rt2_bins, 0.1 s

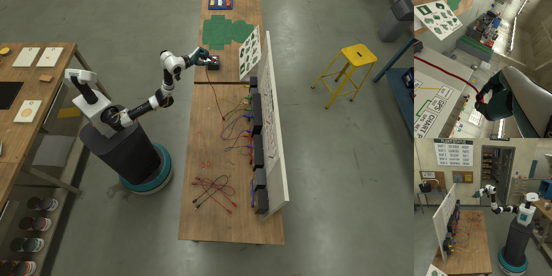R 572 -502 701, 62 -74 -26, 77 64 0, 2, tips 16 35 124, 16 60 125, 7 45 63, -10 43 56, -22 42 51. Base. Camera -99 -1139 1562, 31 35 -88, 68 -74 -5

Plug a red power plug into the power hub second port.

0 128 128 128 128 128 128 255 128 128 128 128 128 128 128 128 128 128 128 128 128 128 128 128 128 128
